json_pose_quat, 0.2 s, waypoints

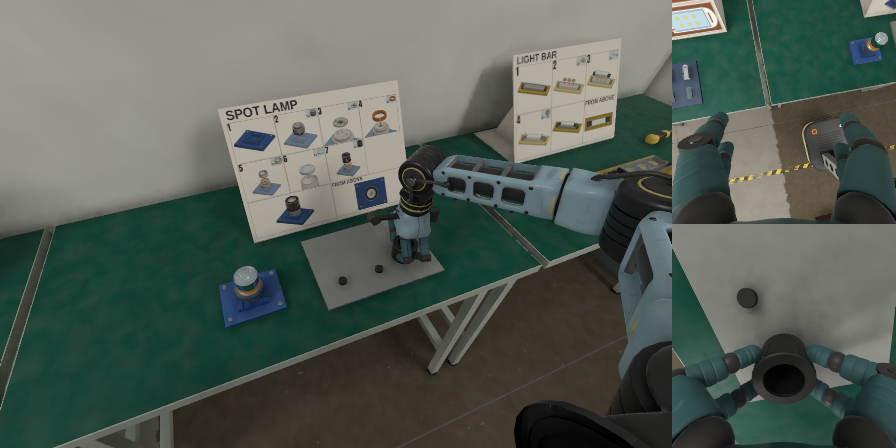R 487 -349 22, 0 0 -100, 97 -26 0, 38, tips 19 -27 111, 19 27 112, -19 28 112, -19 -27 112. L 302 392 322, 40 -12 -91, -23 -97 3, 112, tips 19 66 131, 19 -66 131, -19 -66 131, -19 66 131. Base. Head -23 46. Camera 126 -31 581, 64 -27 -72, -39 -92 0
{"right": {"position": [0.487, -0.349, 0.022], "rotation": [0.002, -0.794, -0.608, 0.000], "gripper": 0.038, "thumb": [0.019, -0.027, 0.111], "index": [0.019, 0.027, 0.112], "middle": [-0.019, 0.028, 0.112], "ring": [-0.019, -0.027, 0.112]}, "left": {"position": [0.302, 0.392, 0.322], "rotation": [0.039, 0.971, -0.108, 0.210], "gripper": 0.112, "thumb": [0.019, 0.066, 0.131], "index": [0.019, -0.066, 0.131], "middle": [-0.019, -0.066, 0.131], "ring": [-0.019, 0.066, 0.131]}, "base": [0.000, 0.000, 0.000], "head": [-0.400, 0.802]}

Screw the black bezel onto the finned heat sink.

{"right": {"position": [0.487, -0.350, 0.025], "gripper": 0.023, "thumb": [0.019, -0.023, 0.111], "index": [0.019, 0.020, 0.111], "middle": [-0.019, 0.020, 0.111], "ring": [-0.019, -0.020, 0.111]}, "left": {"position": [0.301, 0.392, 0.322]}}
